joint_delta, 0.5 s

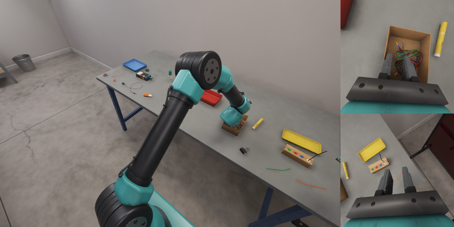R joints -2 20 112 90 -33 93, 594 -307 1025, 64 -30 -71, -41 -91 1, 26. L joints -9 51 93 68 -23 106, 733 124 845, 70 0 -71, 0 -100 0, 26. Camera 33 50 1503, 55 44 -72, 62 -78 0

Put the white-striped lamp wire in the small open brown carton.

L485439562517491495506
